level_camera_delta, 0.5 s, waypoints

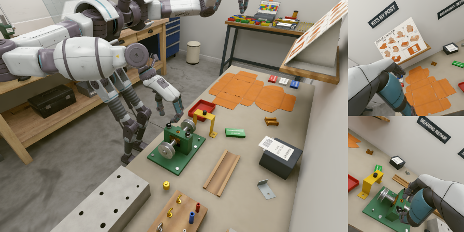R -21 481 608, 0 100 -1, 83 0 -56, 40, tips 21 28 153, 34 88 155, 9 89 154. L 293 194 1154, 0 100 0, -91 0 42, 119, tips 22 14 152, 30 -130 154, 6 -130 154. Base. Camera 656, 0 63 78, 100 0 0

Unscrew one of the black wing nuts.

R499540496500500499499t500500500i500499500m500499500 L500500500 B500500500
